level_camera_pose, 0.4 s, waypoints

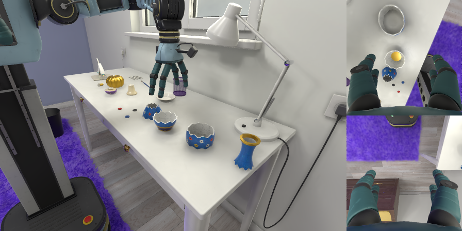R -226 5 154, 0 100 0, 77 0 64, 112, tips 19 -66 131, 19 66 131, -19 66 131, -19 -66 131. L -8 175 541, 2 100 -2, -61 0 -80, 112, tips 19 66 131, 19 -66 131, -19 -66 131, -19 66 131. Camera 371, 1 46 89, 100 -2 0
R444501289500600500577500564112t500500500i500500500m500500500r500500500 L498544385502600498439500420112t500500500i500500500m500500500r500500500

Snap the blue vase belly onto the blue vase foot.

L525574379506600498460500408112
